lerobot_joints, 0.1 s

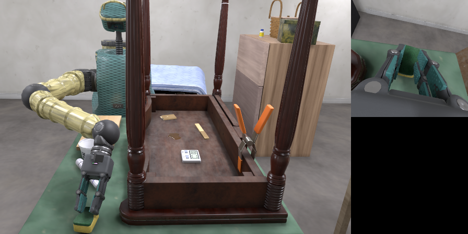R joints 96 11 83 61 52 66 71, 1098 23 920, 76 -14 -64, -17 -98 0, 30. Torso joints 476. Camera 1775 209 1457, -93 7 -36, 6 100 4
{"j1.pos": 96.4, "j2.pos": 11.2, "j3.pos": 83.4, "j4.pos": 61.3, "j5.pos": 51.5, "j6.pos": 66.1, "j7.pos": 70.7, "grip.pos": 27, "t1.pos": 475.5}

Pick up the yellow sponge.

{"j1.pos": 97.5, "j2.pos": 11.2, "j3.pos": 83.8, "j4.pos": 61.0, "j5.pos": 52.5, "j6.pos": 66.7, "j7.pos": 69.7, "grip.pos": 26, "t1.pos": 475.5}
